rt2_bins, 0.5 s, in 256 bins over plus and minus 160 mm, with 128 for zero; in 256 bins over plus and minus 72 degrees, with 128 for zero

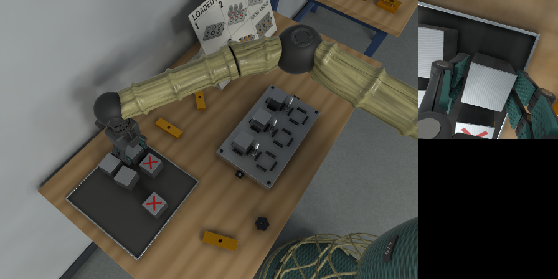R 907 76 23, 0 0 -100, -10 -100 0, 61. Base. Camera 497 288 855, 24 -40 -88, -84 -55 2

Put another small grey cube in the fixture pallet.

0 128 128 128 128 128 128 169 128 128 128
